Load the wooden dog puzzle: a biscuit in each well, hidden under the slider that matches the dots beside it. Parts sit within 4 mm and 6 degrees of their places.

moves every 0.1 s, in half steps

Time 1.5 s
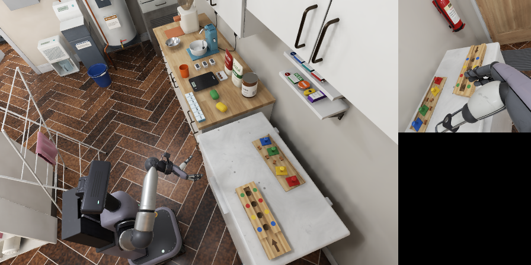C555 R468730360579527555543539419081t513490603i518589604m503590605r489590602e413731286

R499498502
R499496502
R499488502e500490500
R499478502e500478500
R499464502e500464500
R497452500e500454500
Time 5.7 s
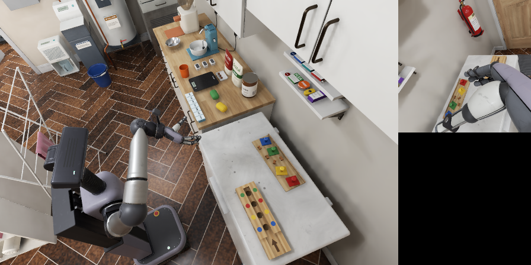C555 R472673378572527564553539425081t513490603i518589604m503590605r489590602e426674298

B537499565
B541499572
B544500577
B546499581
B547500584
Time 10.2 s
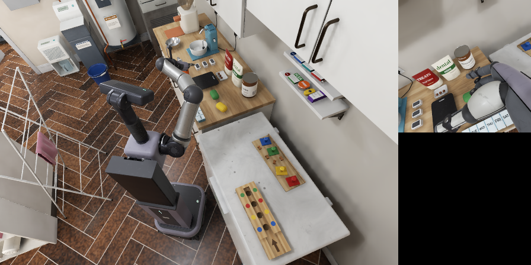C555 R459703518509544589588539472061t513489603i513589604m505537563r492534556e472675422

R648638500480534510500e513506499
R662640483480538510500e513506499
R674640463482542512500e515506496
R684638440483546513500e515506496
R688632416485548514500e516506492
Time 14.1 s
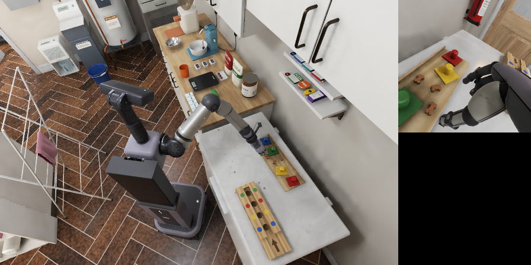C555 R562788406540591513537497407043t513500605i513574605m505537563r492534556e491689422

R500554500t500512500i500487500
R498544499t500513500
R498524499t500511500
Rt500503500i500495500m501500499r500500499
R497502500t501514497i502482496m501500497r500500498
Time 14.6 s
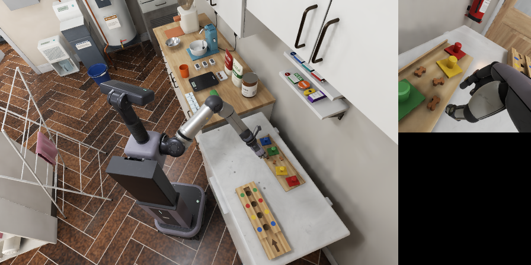C555 R563796406540591513537497407020t513516605i513560605m505537562r492534555e494696425

Rt500500499i500499500m501500500r500499500
Rt499500500m500500501r500500501
Ri499509502r500500501
R503504502t500499501
R515516506
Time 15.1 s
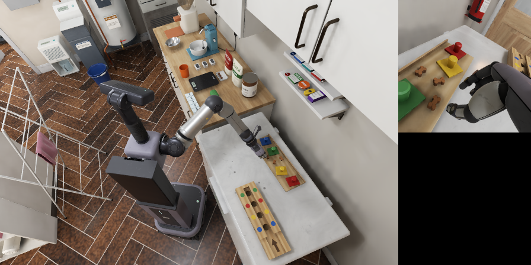C555 R563797407540591513537497407019t512518604i513560606m506537563r492534556e494696425

R525530510
R532538513
R531544512
R525548510502498501500
R515550506
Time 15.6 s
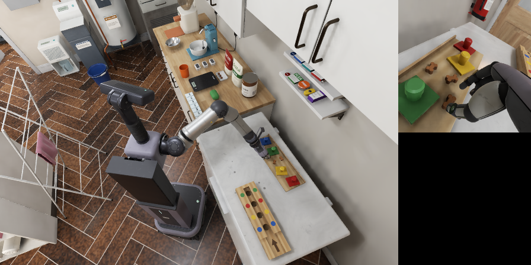C555 R569805409540591513537497407018t513518605i513561606m505537563r492534556e499704423

R508546503
R503536502
R499522502
hold
hold
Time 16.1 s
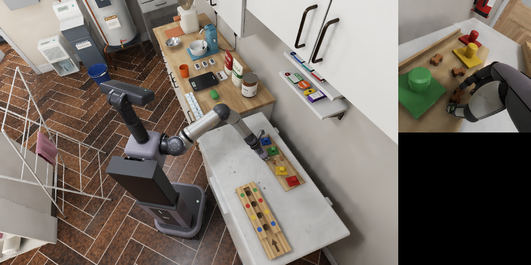C555 R570811409540591514537498407018t513518605i513561606m505537563r492534556e502711424

hold
Rt500505500i500495500
Rt500506500i500494500
R498500499t500506500i500494500
Rt500501499i500497499
Rt500505498i500493498m500500499r500500499
Rt500510497i501490497m500500497r500500497
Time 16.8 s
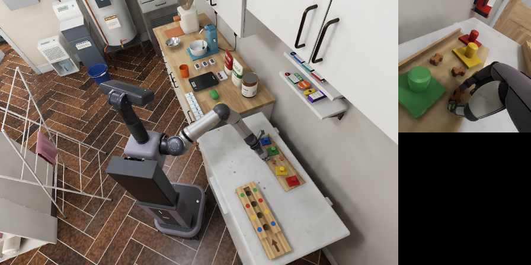C555 R570812409540591514537498407013t513521604i512556605m506537562r492534555e502711424

Rt501513497i502489497
Rm500500497
Rm500500497r500500498
Rt501511498i501489497r500500498
Rm500500497r500500498
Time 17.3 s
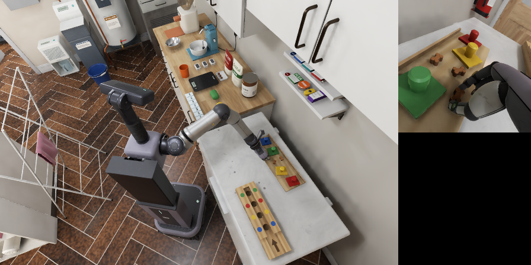C555 R570812409540591514537498407012t513522604i513556605m506537557r492534551e502711424

hold
Rt501511497m500500498r500500498
R498484499m500500498
R497460498
R488432486m500500498r500501498
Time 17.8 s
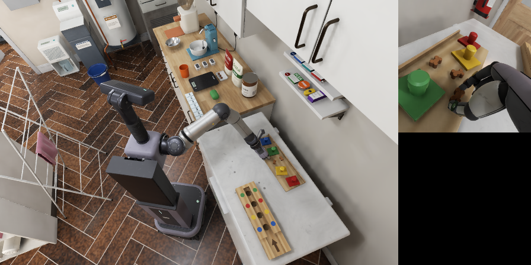C555 R570809409540591514537498407012t513522604i513556605m506537554r492534549e502709423

R472412463498502499500e464426499
R453414435
R440432408498504499500
R429458390m500501499r500501499e471456499
R423478381500506500500e498456452
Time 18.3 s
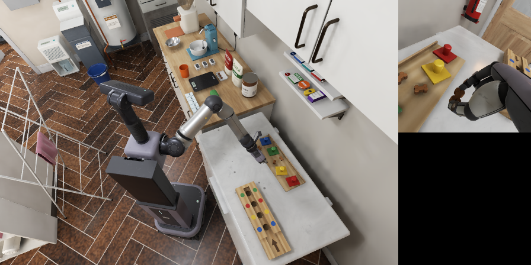C555 R560794394541591512536497407012t513522604i513556605m506538553r492535547e493696425

R420492378500506500500
R420498378
R419502380500504500500e515472400
R419502383e510488424
R420504386500504500500e512502445
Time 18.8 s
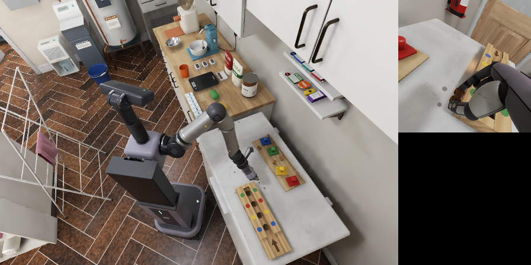C555 R544794368541591511533497405012t513522604i513556605m506538552r492536547e496688405

R424508389e519514457
R434516403e526526467
R449524427500502500500e531538481
R468524455e527536490
R484516478
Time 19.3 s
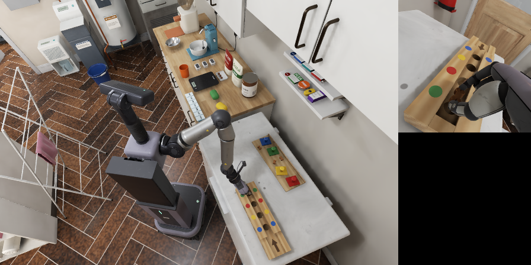C555 R533798351541590511531497405012t513522604i513556605m506538552r492536547e501692399

hold
hold
hold
hold
R500514503t500508498i501492498r500501500e511518505
R500530503497498500500t500506499i501494499m500500501e520536510
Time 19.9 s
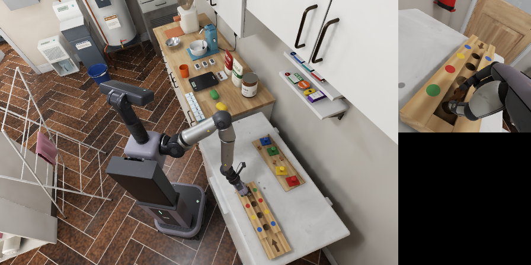C555 R533799351541590511531497405012t513522604i513556605m506538552r492536547e502694399

R500540503t500504499i501495499m500499502r500500501e525546506
R502538501t500503499i500497499e521540498
R499526502500498500500t500501500i500499500m500500499e515526493
Rt500499500i500501500r500500499e506514495
Rt500498500i500502500
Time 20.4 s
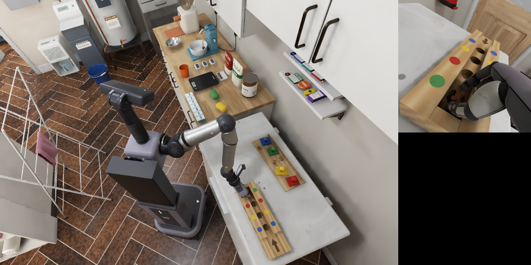C555 R533806351541591510532496405014t512521604i512557606m506538553r492536547e506701399

Rt500497500i500503500
Ri500502500
hold
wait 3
R499476502t500498500i500501500
R504454505500502500500
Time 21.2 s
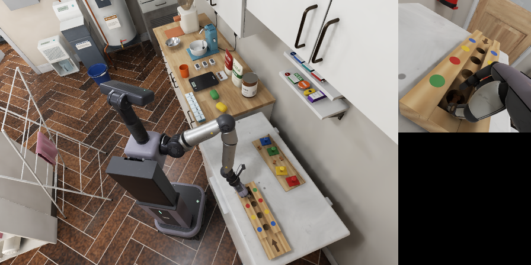C555 R533806351541591511532497405018t512518604i512560606m506538552r492536546e506701399

R522436528500508500500t500499500m500500503r500499503
R541436556500518500500m500499505r500499504
R563448584500528500500t500501500r500500505
R575466601500538500500m500500505r500499505
R580484612501542498500m500500505r500499504
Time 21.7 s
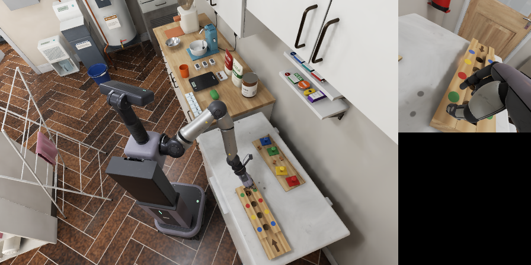C555 R540795359542591506522496402019t512517604i512561606m506537557r492535551e497695418

R581496617503544500500r500499503e429658702
R578504618503544500500e427684664
R576508616502546501500m499500501r500500501e445676604
R576508611502546501500e472648549
R576506606500546503500m500500501
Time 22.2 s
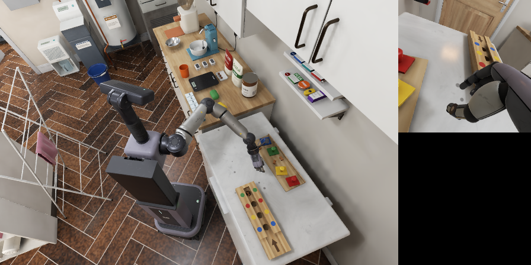C555 R559794385542590492487498401019t512518604i513561606m505537562r492534555e484727449

R573512601500544500500
R568518593500540500500
R552526572500528500500
R533530546500516500500
R515524523
